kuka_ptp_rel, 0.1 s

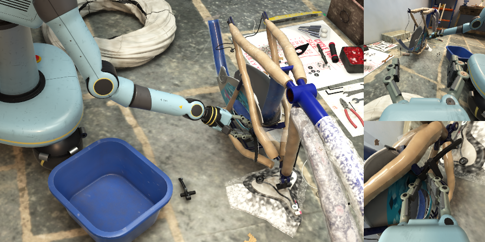R joints 43 12 52 -25 -6 -75, 737 -400 237, 87 -19 -45, -49 -32 -81, 15. L joints 13 46 76 -39 78 -110, 470 355 403, 39 -92 -7, -92 -39 7, 104. Torso joints 10. Camera 96 -1492 1495, 24 67 -70, 96 -29 5

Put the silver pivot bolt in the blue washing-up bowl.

R: GRIP(15.7)
